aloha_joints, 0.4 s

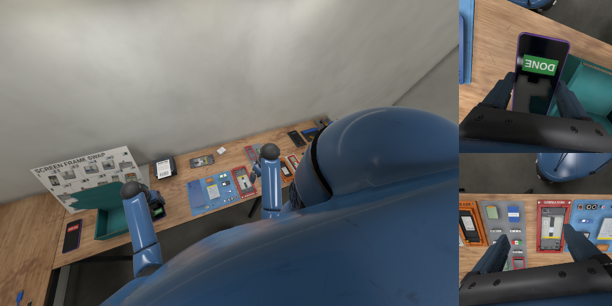R joints 30 -13 128 0 -115 -30, 305 -345 166, 0 0 -100, 0 100 0, 94. L joints -4 4 98 0 -101 2, 462 190 94, 0 0 -100, 3 100 0, 72. Torso joints 788. Base. Camera 92 -36 898, 48 -28 -83, -50 -87 0
[-0.065, 0.072, 1.703, 0.002, -1.771, 0.032, 0.76, 0.523, -0.223, 2.236, 0.000, -2.010, -0.523, 1.00, 0.788, 0.000, 0.000, 0.000]

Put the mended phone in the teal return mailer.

[0.035, 0.020, 1.767, -0.001, -1.789, 0.229, 0.66, 0.523, -0.223, 2.236, 0.000, -2.009, -0.522, 1.00, 0.788, 0.000, 0.000, 0.000]
